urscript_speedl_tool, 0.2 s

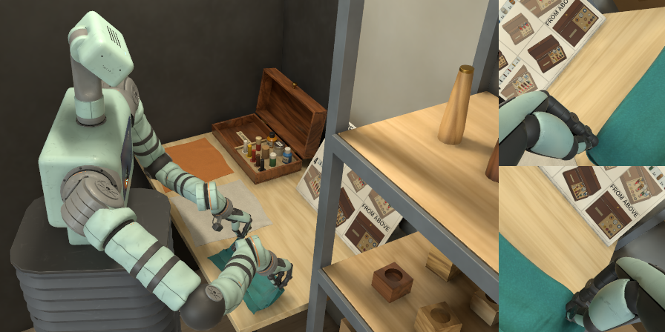R 86 1165 1059, 0 100 1, 88 0 48, 0, tips 12 32 104, 17 36 103, 4 39 104. L -19 1164 1242, 0 100 -1, -92 0 -40, 0, tips 11 -39 103, 18 -36 103, 4 -43 106. Base. Camera 1218, 0 59 81, 100 0 0

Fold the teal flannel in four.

speedl(in_tool([0.001, -0.001, -0.009, 0.00, 0.00, 0.00]), a=5) # right
rq_move(255) # right
set_thumb([0.000, 0.000, 0.000]) # right
set_index([0.000, 0.000, 0.000]) # right
set_middle([0.000, 0.000, 0.000]) # right
speedl(in_tool([0.002, 0.000, -0.009, 0.00, 0.00, 0.00]), a=5) # left
rq_move(255) # left
set_thumb([0.000, 0.000, 0.000]) # left
set_index([0.000, 0.000, 0.000]) # left
set_middle([0.000, 0.000, 0.000]) # left
set_base([0.000, 0.000, 0.00])
